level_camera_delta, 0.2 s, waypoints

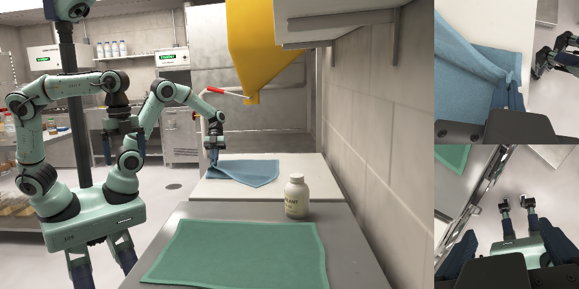R -291 229 911, 0 100 0, -82 0 -57, 94. L -43 392 1342, -12 81 -58, -98 0 20, 4. Camera 1294, -2 22 97, 100 7 0

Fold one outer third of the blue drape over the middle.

R500500500 L504516551480500504532
